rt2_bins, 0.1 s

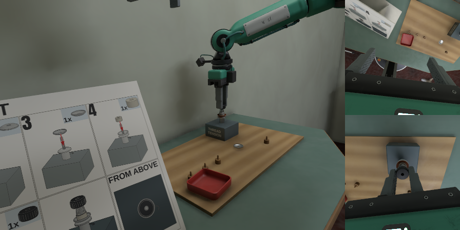R 594 -408 925, 1 0 -100, 1 -100 0, 25. L 558 -57 1216, 0 0 -100, 0 -100 0, 110. Base. Camera 256 303 1126, 59 -75 -28, -80 -60 -7

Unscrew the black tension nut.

0 128 128 128 128 129 130 255 128 128 128 128 128 128 0 128 128 128
